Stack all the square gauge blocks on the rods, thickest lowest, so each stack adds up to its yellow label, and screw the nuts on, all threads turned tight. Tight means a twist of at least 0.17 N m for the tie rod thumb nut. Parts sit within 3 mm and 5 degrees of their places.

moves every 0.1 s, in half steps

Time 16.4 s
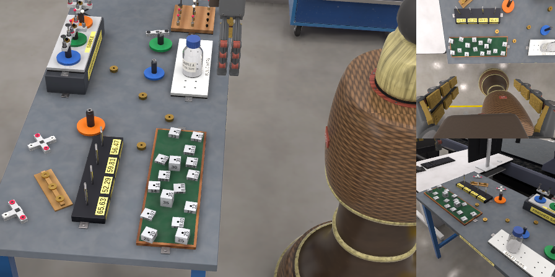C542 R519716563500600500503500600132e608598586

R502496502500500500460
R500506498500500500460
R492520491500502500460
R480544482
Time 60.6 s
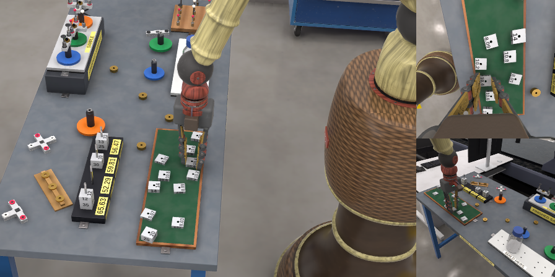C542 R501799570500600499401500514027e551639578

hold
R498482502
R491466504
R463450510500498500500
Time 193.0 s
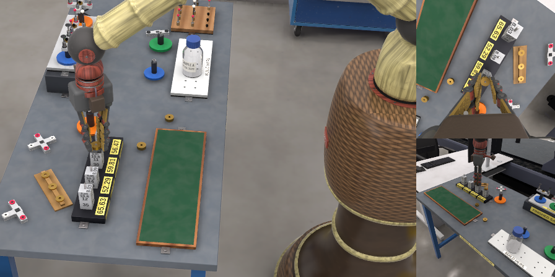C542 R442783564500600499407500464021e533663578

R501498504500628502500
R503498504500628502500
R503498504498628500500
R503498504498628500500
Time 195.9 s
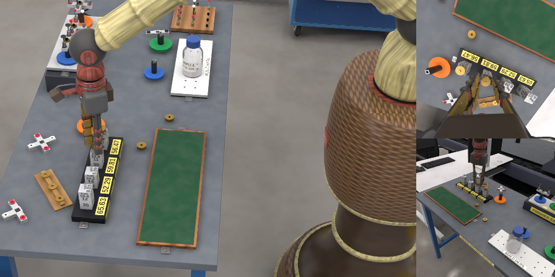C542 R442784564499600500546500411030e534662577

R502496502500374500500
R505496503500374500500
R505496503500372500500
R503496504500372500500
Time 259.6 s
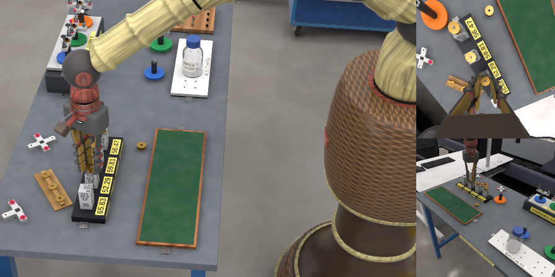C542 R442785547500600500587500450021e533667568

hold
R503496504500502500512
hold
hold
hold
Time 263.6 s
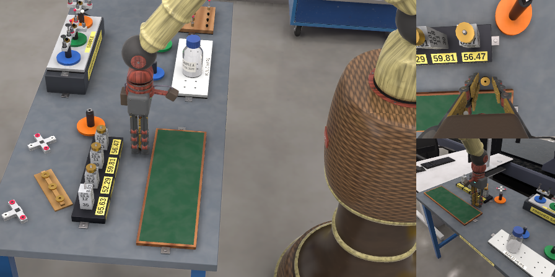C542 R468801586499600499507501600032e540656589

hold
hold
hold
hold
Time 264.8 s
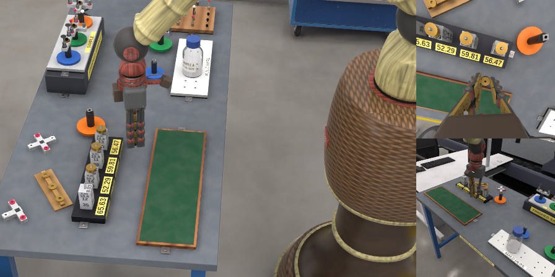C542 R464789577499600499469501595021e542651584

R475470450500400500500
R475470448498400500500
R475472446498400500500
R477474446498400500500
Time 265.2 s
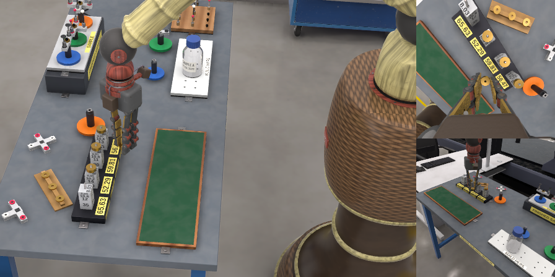C542 R458784566500600499415501553021e541652578

R475474446500400502500
R475474446498400502500
R475476446498400502500
R475474446498400500500
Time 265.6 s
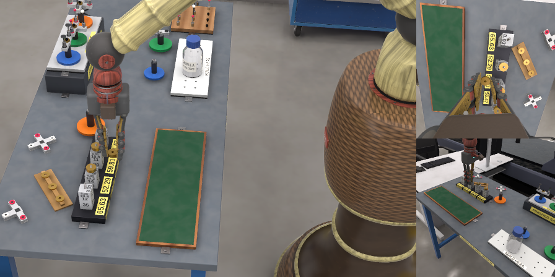C542 R453780554500600499401500485021e540654573

R475476448500398500500
R475476446500398502500
R477480446500400502500
R475480446498400500500
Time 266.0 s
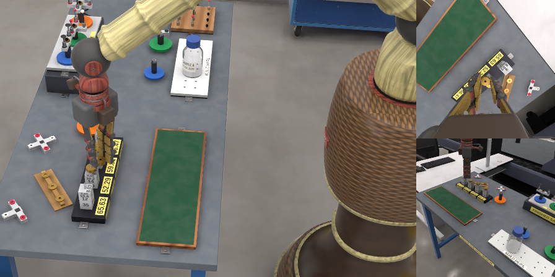C542 R447776543500600500435500424021e538658567

R475484446498400500500
R475490448498404500500
R478496451500414502500
R487504466500444502500
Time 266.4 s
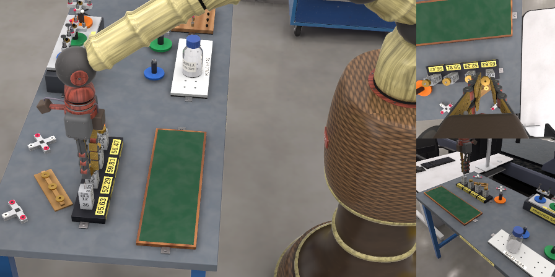C542 R442774532501600500495500400021e535666561

R494510483498474502500
R501508496498494500500
hold
hold
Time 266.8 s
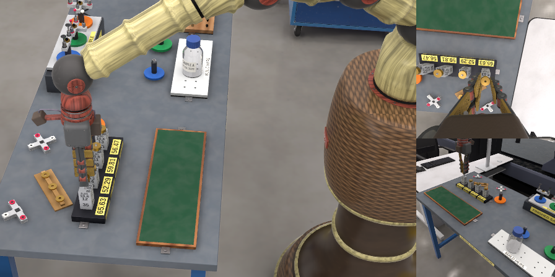C542 R440777530500600500507500400021e534669560

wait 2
R502496502
R500498502
R501502504
R503506504
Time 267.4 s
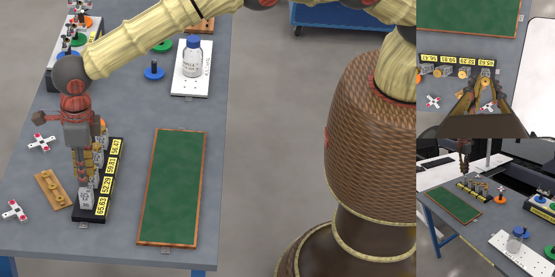C542 R440777529500600500507500400021e534669560

R503508504
R504508501
R502508502
R502508502
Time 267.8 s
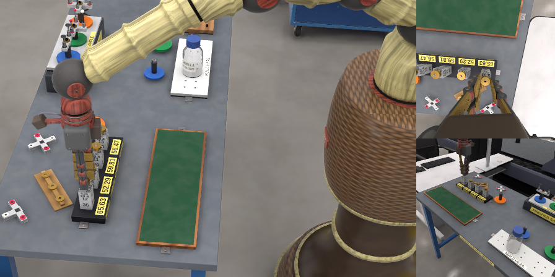C542 R440779530500600500507500400021e533671560

R502506502
R502504502
R502500502
R502498502
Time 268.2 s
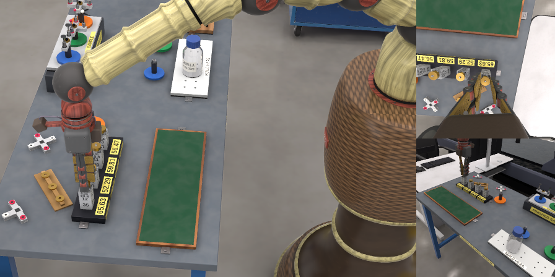C542 R440781530500600500507500400021e533672560

hold
hold
R502498502500548502500
R500498502500598502500
R500498502500626500500
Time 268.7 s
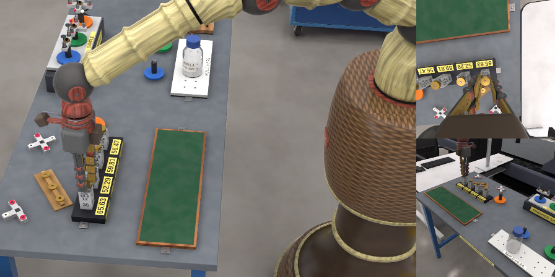C542 R440781530500600500475500403021e533672560

R500498502498628500500
R500498502498630500500
R500498502500630500500
R502498502500628500500
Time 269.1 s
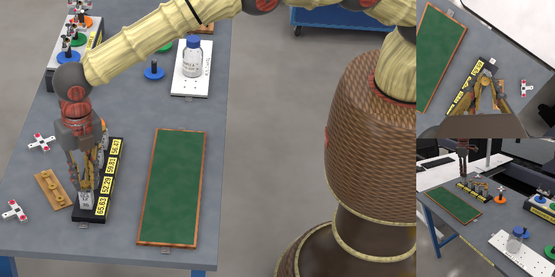C542 R440781530500600499409500459021e533672560

R502498502500628502500
R502498502500630502500
R502496502498630500500
R502496502498628500500
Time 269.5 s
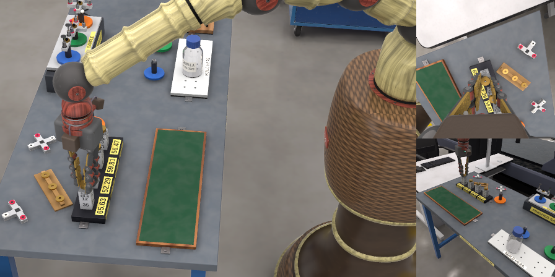C542 R440781530500600499411500545021e533672560

R502498502498628502500
R502498502500628502500
R502498502498630500500
R502496502498630500500
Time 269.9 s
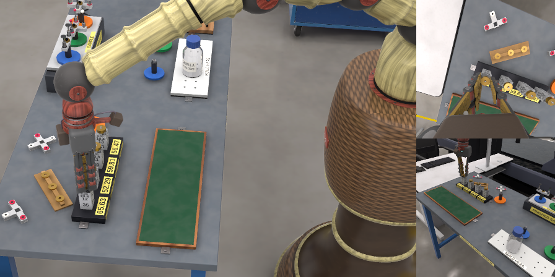C542 R440781530500600499479501598021e533671560

R502496502500628502500
R502496502500628500500
R502496502498628500500
R502496502498630502500
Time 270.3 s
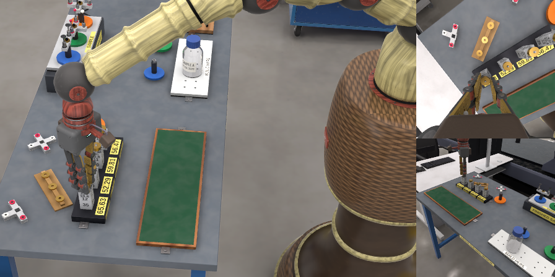C542 R441781530500600499563501577021e533671560

R502496502500628502500
R502496502500628500500
R502496502498628500500
R502496502500628502500
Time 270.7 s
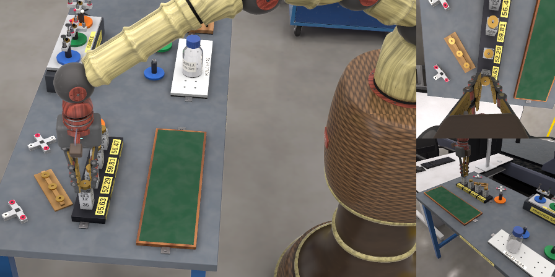C542 R441781530500600500600500499021e533671560

R502496502500628502510
R502496502500628500509
R502496502498620500500
R502496502500578502500
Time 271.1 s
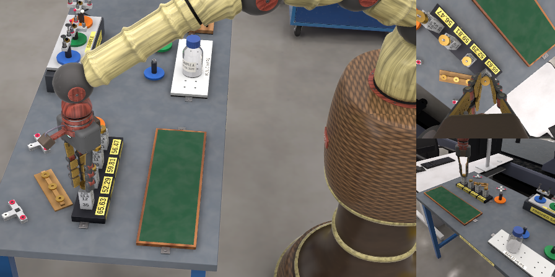C542 R440781530500600500563500422021e533671560

R502496502500534502500
R504496501500506500500
hold
R503496504
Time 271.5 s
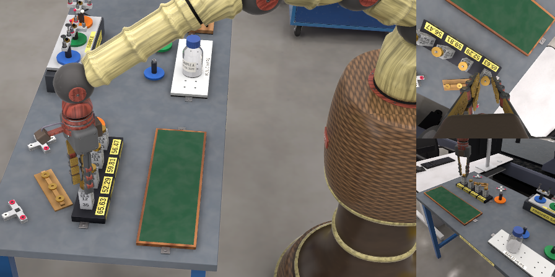C542 R440781530500600500551500414030e533671559

hold
hold
hold
R504496501500450500500
R504496501500400500500
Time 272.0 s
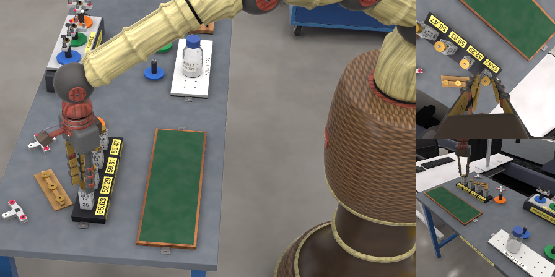C542 R441782530500600500568500427030e533671560

R502496502500374500500
R503496504500372500500
R503496504500372500500
R503496504500372500500
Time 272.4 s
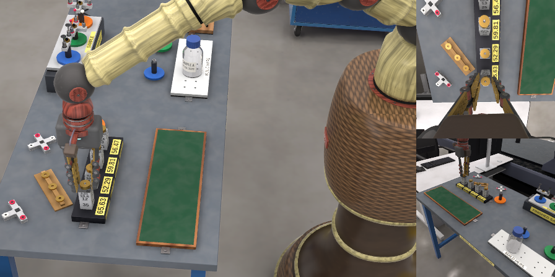C542 R441782530500600500600500507030e533671560

R503496504500372500500
R503496504500372500500
R502496502500372500500
R502496502500372500500
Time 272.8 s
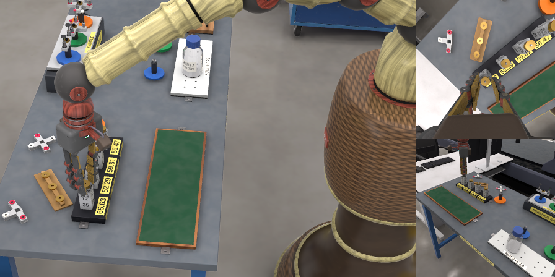C542 R441782530499600500557501582030e533671560

R502496502500372500500
R500496502500372500500
R500496502500372500500
R502496502500372500500
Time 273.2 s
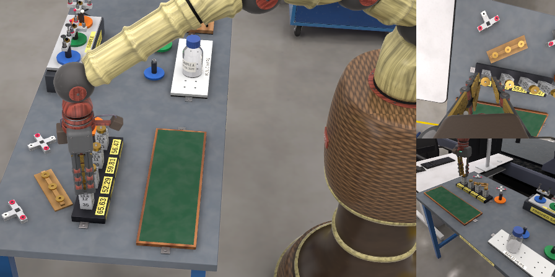C542 R440782530499600499471501596030e533671560

R502496502500372500500
R502494502500372500500
R502494502500372500500
R502496502500372502500
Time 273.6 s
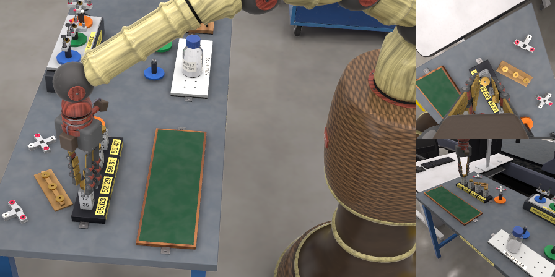C542 R440781530500600499407500537030e533671560

R502496502500372502500
R504496501500372500500
R504494501500372500500
R504496501500372500500
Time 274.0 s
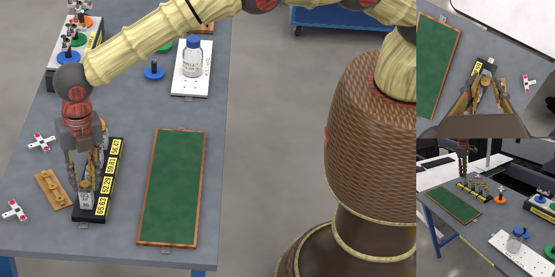C542 R440782530500600499413500451030e533671560

R502496502500372500500
R502496502500372500483
R504496501500372502500
R504494501500380502500
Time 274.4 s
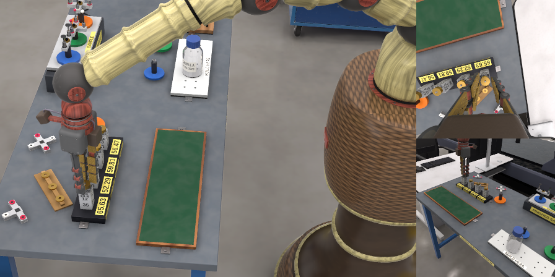C542 R440782530500600499484499401030e533671560

R504494501500422500500
R502496502500468500500
hold
hold
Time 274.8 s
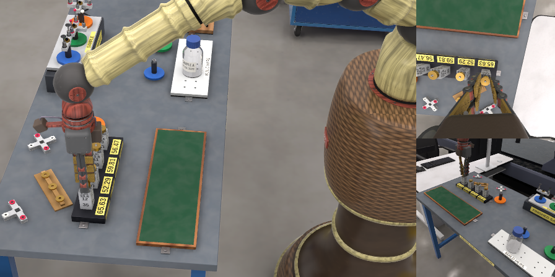C542 R440782530500600500508500400022e533671560

hold
hold
hold
R502496502500550500500
